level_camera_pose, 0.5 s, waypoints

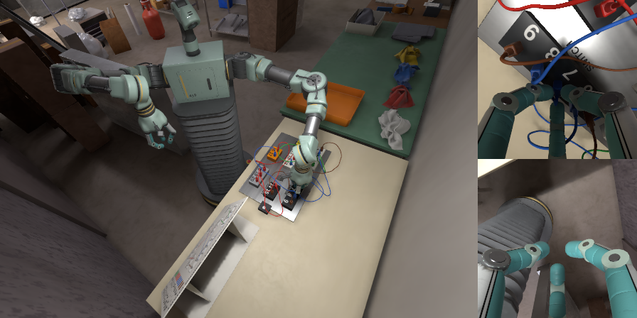R -350 593 544, 0 100 0, -100 0 -6, 23, tips 0 -19 146, 17 9 147, -17 10 147. L 179 865 463, 3 100 -2, -68 3 73, 12, tips 0 13 146, 12 -7 146, -13 -8 147. Base. Camera 947, -8 80 59, 99 10 0
R413648386500600500400500494023t500500500i500500500m500500500 L545716366503600498432503573012t500500500i500500500m500500500 B500500500

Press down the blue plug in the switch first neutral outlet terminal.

R412648386500600500400500494023 L545716366503600498432503573000t500483491i479512487m522513486
